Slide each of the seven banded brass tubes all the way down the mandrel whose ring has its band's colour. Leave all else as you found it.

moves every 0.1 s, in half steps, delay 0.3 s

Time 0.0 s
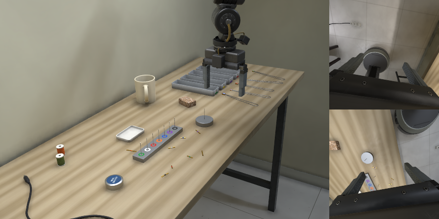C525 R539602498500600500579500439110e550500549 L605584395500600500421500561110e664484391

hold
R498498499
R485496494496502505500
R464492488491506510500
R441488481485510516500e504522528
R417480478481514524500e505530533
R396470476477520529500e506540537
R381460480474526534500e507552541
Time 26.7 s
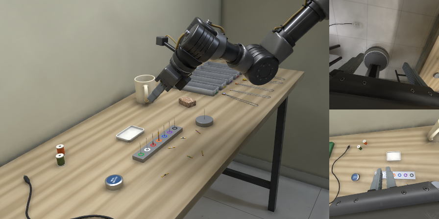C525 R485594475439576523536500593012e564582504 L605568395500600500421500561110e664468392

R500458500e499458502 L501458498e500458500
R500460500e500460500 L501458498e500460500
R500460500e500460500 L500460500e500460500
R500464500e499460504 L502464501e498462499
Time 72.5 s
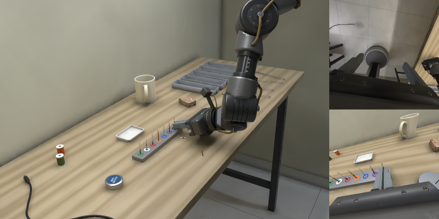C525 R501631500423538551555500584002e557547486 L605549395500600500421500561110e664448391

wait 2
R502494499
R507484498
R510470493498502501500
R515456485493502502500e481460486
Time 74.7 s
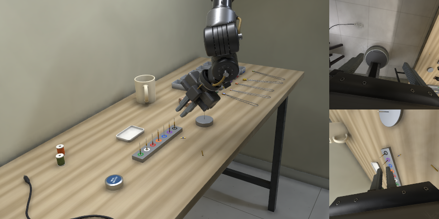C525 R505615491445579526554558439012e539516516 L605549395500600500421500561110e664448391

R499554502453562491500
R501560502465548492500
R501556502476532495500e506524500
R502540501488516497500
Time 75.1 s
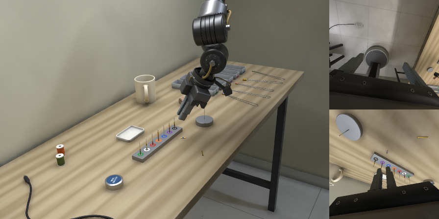C525 R505620490456589512511519402012e541516529 L605549395500600500421500561110e664448391

R502522499
R502510499
hold
hold
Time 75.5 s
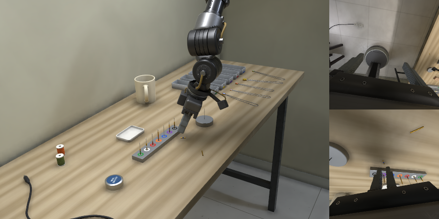C525 R505631491463593506484500401012e542521529 L605549395500600500421500561110e664448391

R500500500
hold
hold
R502506499500494500500
R502514499500490500500
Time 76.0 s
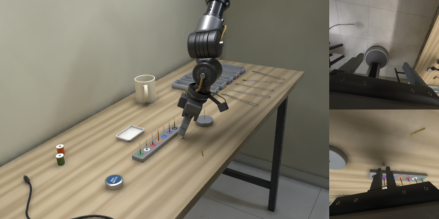C525 R505633490463593506484500401012e542522529 L605549395500600500421500561110e664448391

R500516500
R500512500
R501508498
R502506499
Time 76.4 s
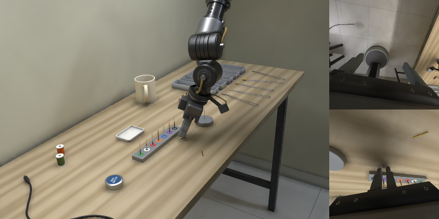C525 R505635490463593504489500401012e543523529 L605549395500600500421500561110e664448391

hold
R502502501
hold
hold
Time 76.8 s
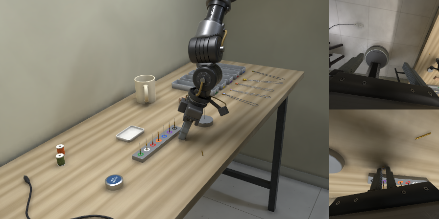C525 R505636490463593504489500401012e543525528 L605549395500600500421500561110e664448391

R502502501500500500494
hold
hold
hold
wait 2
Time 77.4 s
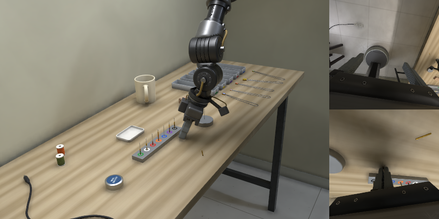C525 R505636490463593504489500401003e543525528 L605549395500600500421500561110e664448391

R500484500500498500497
R499460498502494501500
R497428497511480505500
R495406496523464509500
R493416496537446511500e489458495
R492444491548430514500e489472472
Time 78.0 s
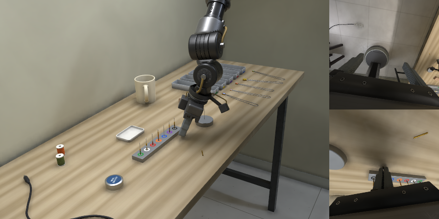C525 R505632490462593504491501400002e543522530 L605549395500600500421500561110e664448391

R487474488558422515500e491492452
R484496489563422512500e495508438
R482504491568424511500e495508432
R481504493572424510500
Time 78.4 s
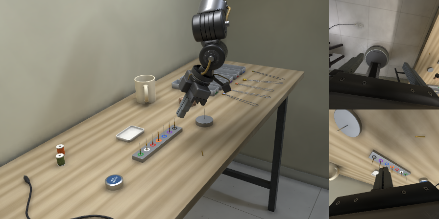C525 R504616489452587510529526408002e540513530 L605548395500600500421500561110e664448391

R481504494575428507500
R483504495578432504500
R482504497582436503500e513532435
R482506499583440501500e517542447
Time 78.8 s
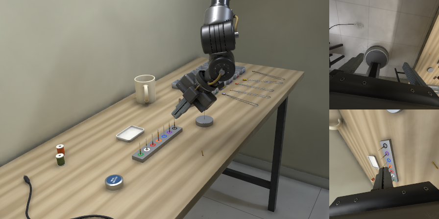C525 R500616487437576519566564462002e539515516 L605549395500600500421500561110e664448391

R483508501585444500500e522550452
R484508504588448498500e526552453
R490510505586456498500e529554458
R493510504580462498500e529552465
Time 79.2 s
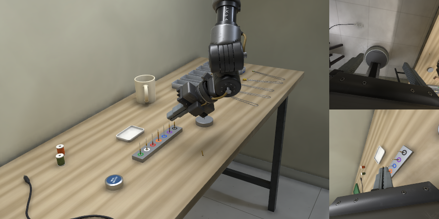C525 R496617486425561527566564539002e541521502 L605549395500600500421500561110e664448391

R495508503561472497500e523540478
R497508503544482498500e518530487
R497506503523492498500
R500504500
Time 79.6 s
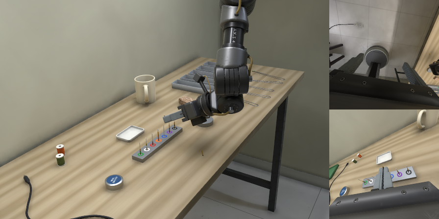C525 R493619487416543533544520587002e547532493 L605549395500600500421500561110e664448391

R500504500
R502506501
R502506501
R500504500
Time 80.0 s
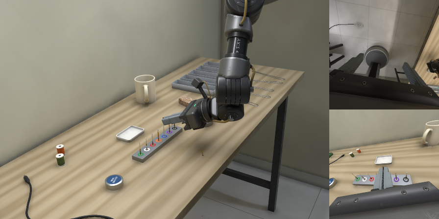C525 R492620488414537534537500593002e550536491 L605549395500600500421500561110e663448391

R500502500
hold
hold
hold
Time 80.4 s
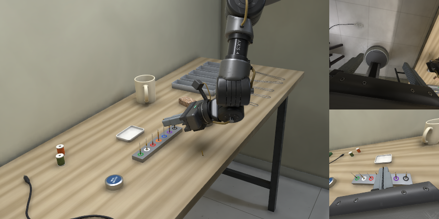C525 R492621488414538534537500593002e550537491 L605549395500600500421500561110e663448391

R500500500
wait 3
R500502500
R500504500
R500504500
R500504500
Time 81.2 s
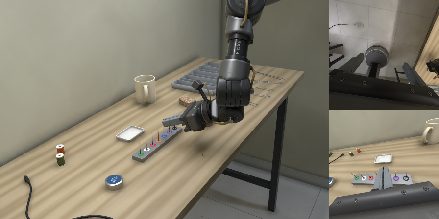C525 R492622488414538534537500593002e550537491 L605549395500600500421500561110e663448391

R500504500
R500504500
R500504500
R502506501
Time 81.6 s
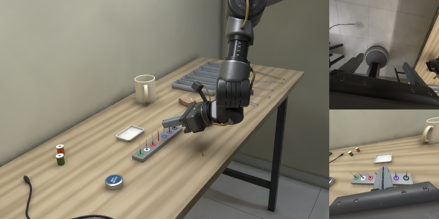C525 R492623488414538534537500593002e551538490 L605549395500600500421500561110e663448391

hold
hold
R502502501
R502500501
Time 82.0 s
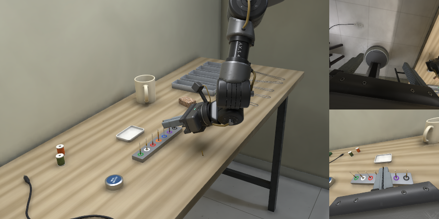C525 R492623488413537534537500593002e551539490 L606549395500600500421500561110e663448391

hold
hold
R500500500
R500502500
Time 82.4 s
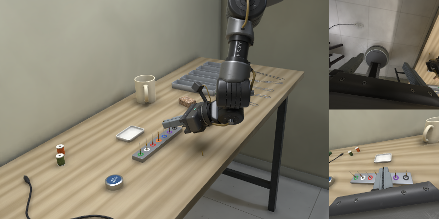C525 R492623488414538534537500593002e551538490 L605549395500600500421500561110e663448391

hold
R500502500
hold
hold
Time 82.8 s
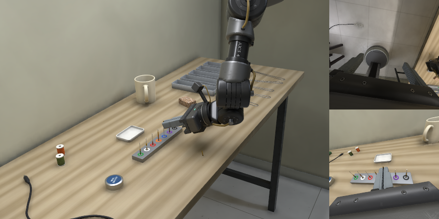C525 R492623488414538534537500593002e551538490 L605549395500600500421500561110e663448391

R500504500
R500512500
R500520500
R500524500500498500500
